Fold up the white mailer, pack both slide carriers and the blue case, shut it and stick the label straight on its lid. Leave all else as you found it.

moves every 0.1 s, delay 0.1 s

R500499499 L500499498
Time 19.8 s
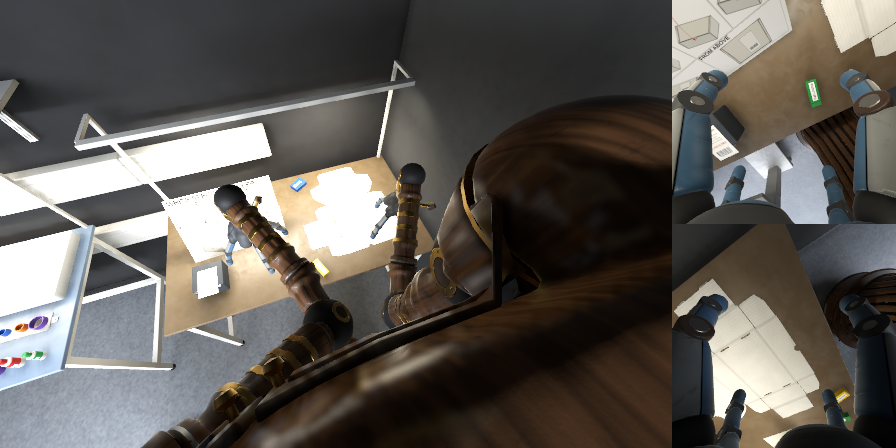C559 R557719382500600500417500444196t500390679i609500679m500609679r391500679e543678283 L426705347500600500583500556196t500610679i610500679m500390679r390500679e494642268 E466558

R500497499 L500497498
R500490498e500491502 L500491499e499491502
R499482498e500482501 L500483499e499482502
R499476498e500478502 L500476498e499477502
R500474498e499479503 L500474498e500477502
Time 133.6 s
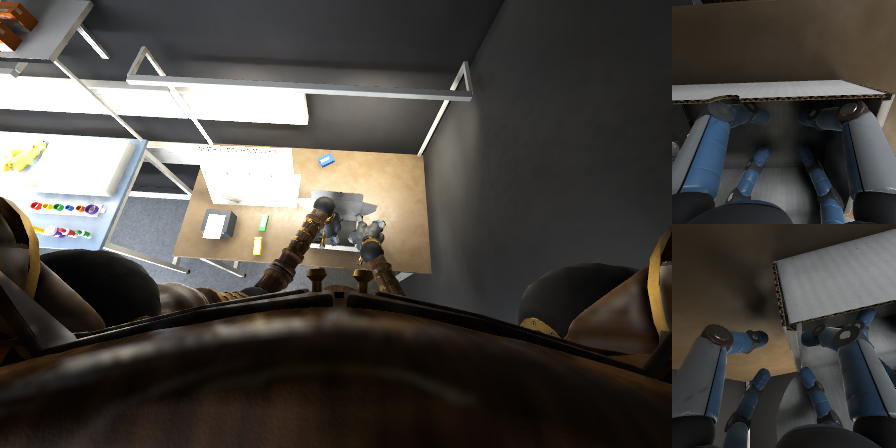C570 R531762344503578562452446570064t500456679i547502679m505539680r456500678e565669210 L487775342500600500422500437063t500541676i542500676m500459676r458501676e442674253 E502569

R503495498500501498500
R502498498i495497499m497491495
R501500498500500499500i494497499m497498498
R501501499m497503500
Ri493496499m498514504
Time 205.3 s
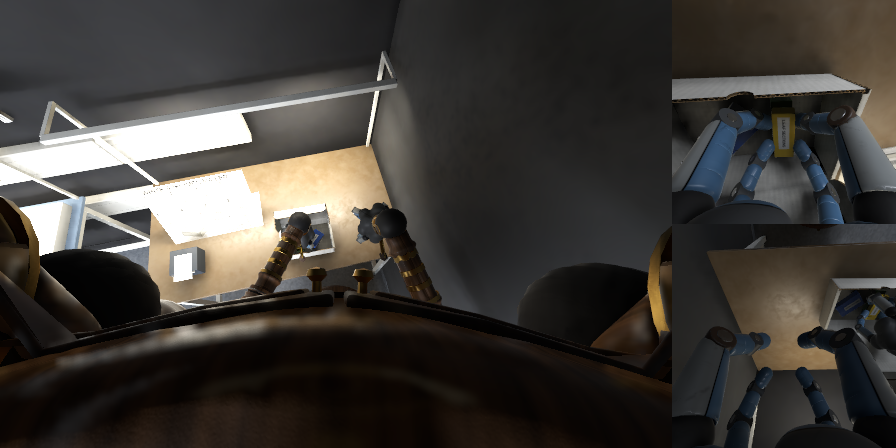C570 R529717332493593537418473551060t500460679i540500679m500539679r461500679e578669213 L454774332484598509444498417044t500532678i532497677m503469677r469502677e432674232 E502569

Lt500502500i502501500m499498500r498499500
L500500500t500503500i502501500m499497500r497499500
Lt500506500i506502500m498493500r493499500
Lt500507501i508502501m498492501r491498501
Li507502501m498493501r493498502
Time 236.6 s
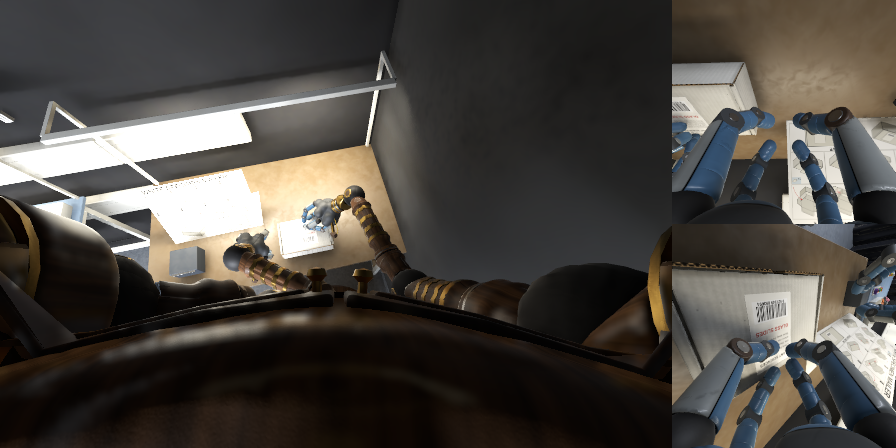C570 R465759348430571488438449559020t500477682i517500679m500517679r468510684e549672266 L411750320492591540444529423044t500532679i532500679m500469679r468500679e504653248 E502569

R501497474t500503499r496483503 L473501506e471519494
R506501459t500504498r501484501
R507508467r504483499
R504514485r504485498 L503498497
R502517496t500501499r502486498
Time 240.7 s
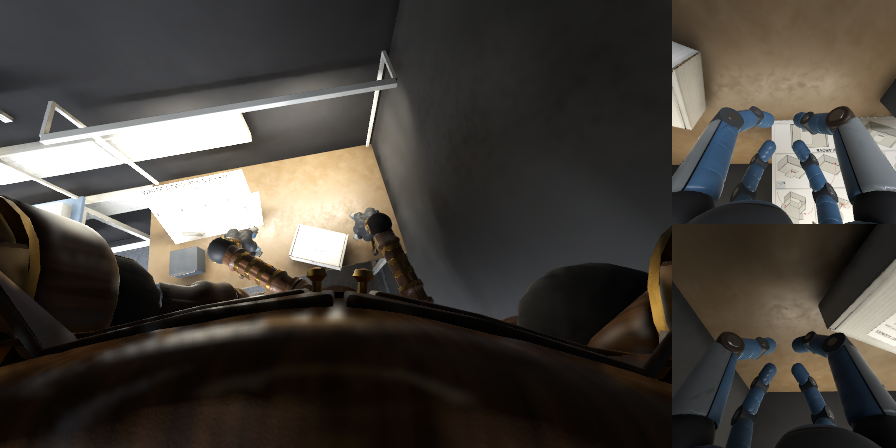C570 R528755345492593537418473550040t500471679i530500679m500530679r470500679e571672224 L405750320492593537443526422045t500532679i533500679m500468679r468500679e498658245 E502569

hold
hold
R489498491498502506500m500499500r501500500
R477496482495504512500t500504499i495500498m500495498r506500498
R473495478493505515500t500502500i498500500m500497500r503500500
R473496478493504515500t500502499i498500499m500497499r502500499
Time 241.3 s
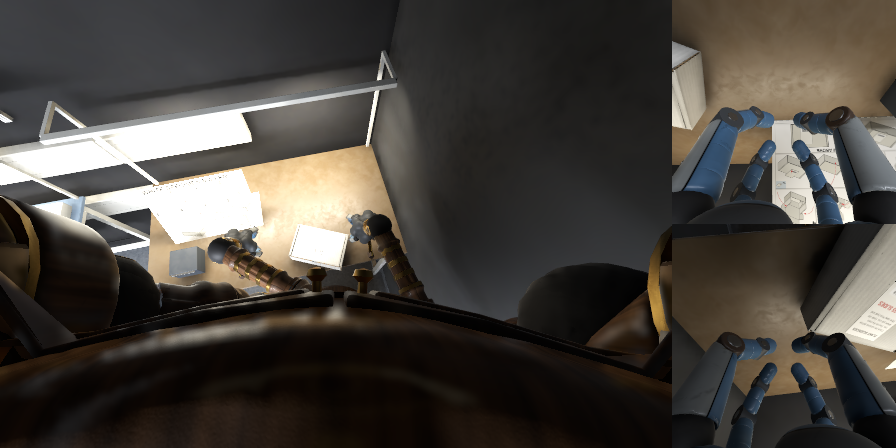C570 R519754339481593531425465556034t500473678i527500678m500527678r474500678e571672221 L405750320492593537443526422045t500532679i533500679m500468679r468500679e498658245 E502569

R474496479493504515500t500504498i494500498m500494497r506500497
R474496480493504515500t500504501i497500501m500496501r504500501
R473496480494504516500t500502501m500498501r502500501
R473496479494504516500t500502502i498500502m500499502r501500502
R473497478493504515500t500501499i499500499m500499499r501500499
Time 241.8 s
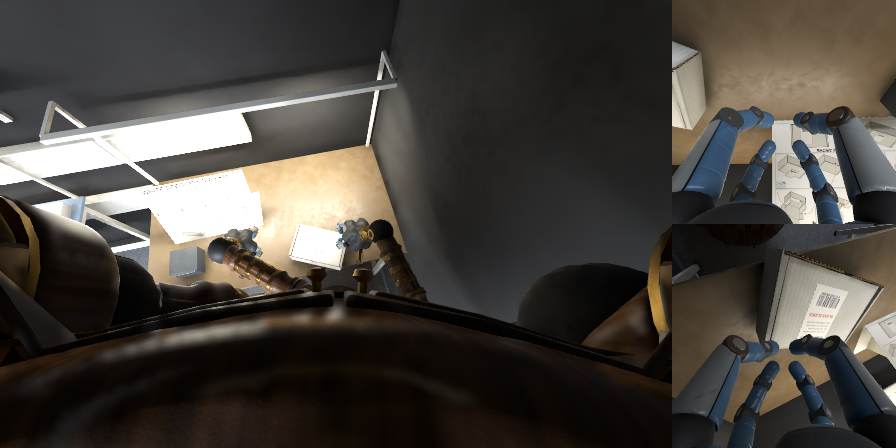C570 R504752327458588523441454567027t500477679i524500679m500523679r477500679e572671217 L405750320492593537443526422045t500532679i533500679m500468679r468500679e498658245 E502569

R473497478493504515500t500505498i494500497m500494497r507500497
R473496479494504515500t500504500i496500500m500497500r503500500
R474496479494504516500t500502499i496500499m500497499r503500499
R474497479493504516500t500499501i501500502m500502502r498500502
R474500480494503514500t500500501i500500501m500500501r499500501
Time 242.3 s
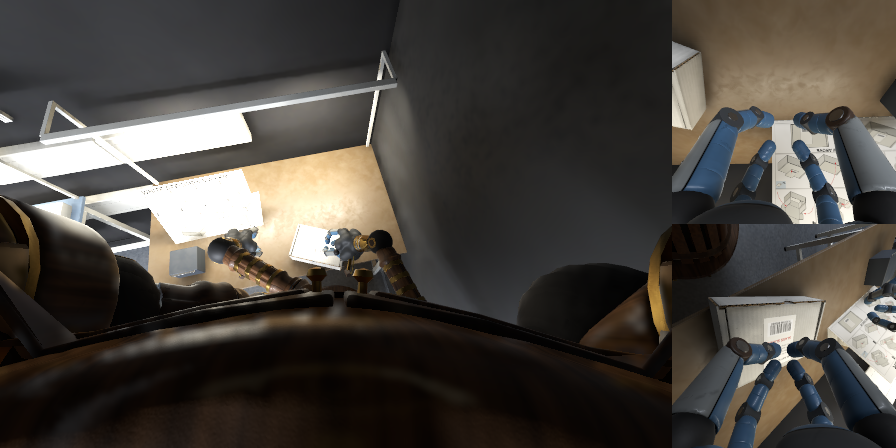C570 R489750316436575516460450577019t500481678i519500678m500519678r481500678e573669212 L405750321492593537443526422045t500532679i533500679m500468679r468500679e498658245 E502569

R474515489497502509500t500503499i496500498m500497498r503500498
R476529499t500501500i498500500m500499500r501500500
R486527503t500502499i497500499m500498499r502500499
R495519501t500504498i494500497m500494497r506500497
R500516499500500500500t500499501i501500501m500501501r499500501
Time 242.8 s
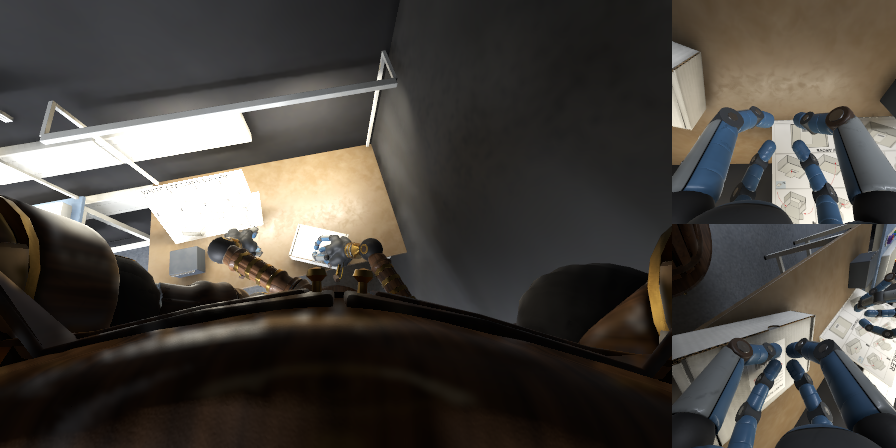C570 R479761314431570515466449579014t500483677i516500677m500517677r483500677e570671217 L405750321492593537443526422045t500532679i533500679m500468679r468500679e498658245 E502569

R501513498t500501500i497500499m500498499r502500499
R502502498t500502499i493500496m500494497r505499498
R501493499t500503499i488500493m500488494r508498496
R500485500
R500483503t500502499i493500497m500494497r505500498
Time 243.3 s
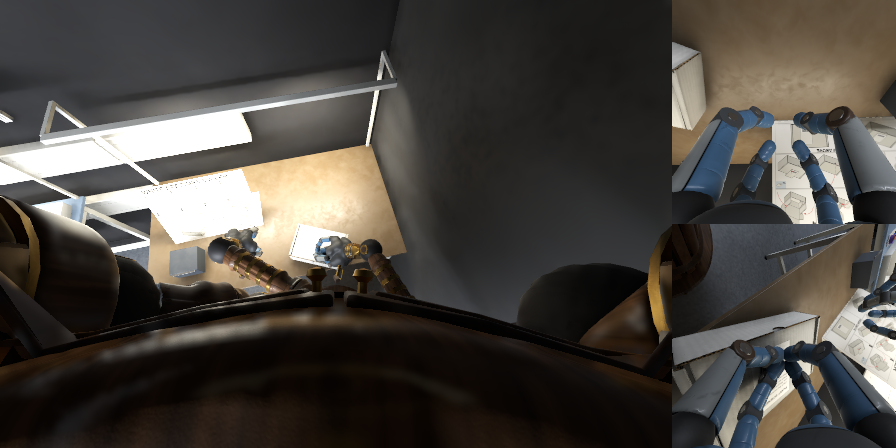C570 R480759314431570515466450579004t500488675i512500675m501512675r489500674e570671217 L405750321492593537443526422045t500532679i533500679m500468679r468500679e498658245 E502569

R504491517t500503498i492500496m499493496r506500497
R506498526t500495503i504501503m499505503r495500503
R503500516t500499501i499501499m499500500r499500500
Rt500495503i506501503m500505503r494500504
Rt500497502i504500502
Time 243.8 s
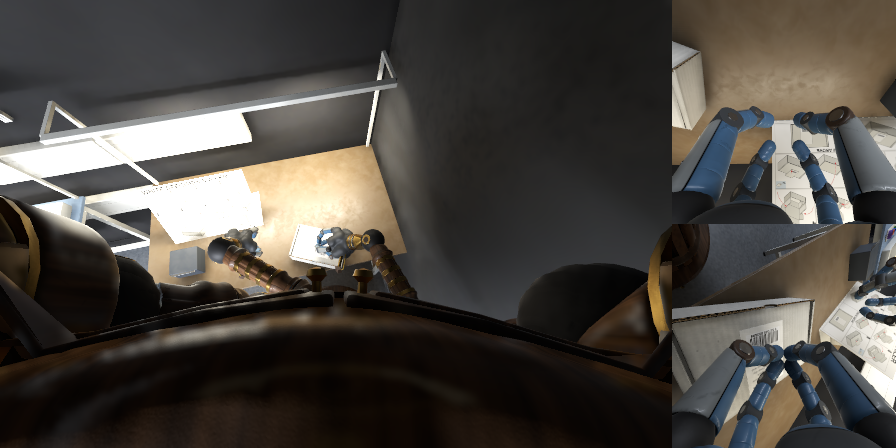C570 R481757321431570515466450579009t500486677i513500676m500514677r487500676e569672221 L405750320492593537443526422045t500532679i533500679m500468679r468500679e498658245 E502569

R500499498
R500499500
R501499503
R501499504
R501500503
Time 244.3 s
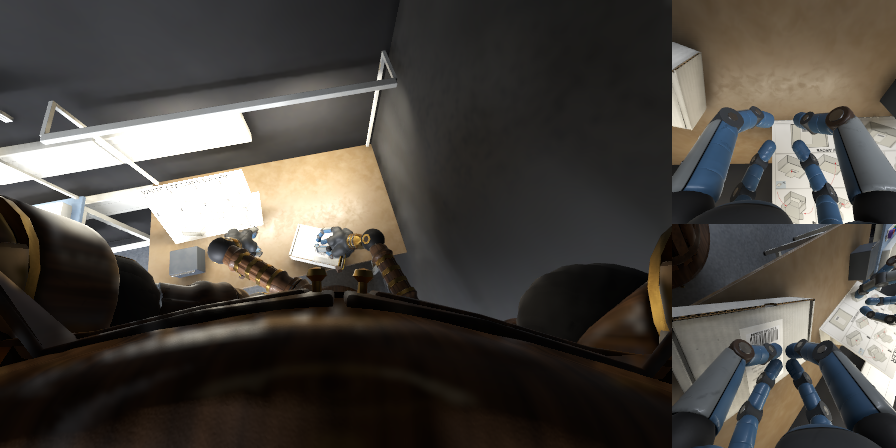C570 R481757323431570515466450579015t500483679i517500678m500517678r483500679e568672222 L405750321492593537443526422045t500532679i533500679m500468679r468500679e498658245 E502569

R501504502
R501510500
R500515499
R500515499
R500506499500500499500
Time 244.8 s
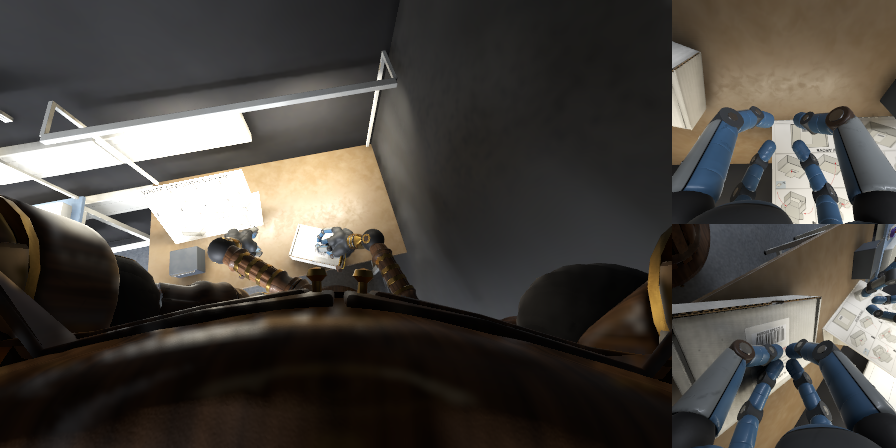C570 R482762324430570515466449579010t500488676i517500678m500517678r487502677e567673224 L405750321492593537443526422045t500532679i533500679m500468679r468500679e498658245 E502569

R500496499t500494503r495497502
R500487499t500493504r494496503
R500483499t500495503
R503488512t500499500r499500500
R507496531t500501499
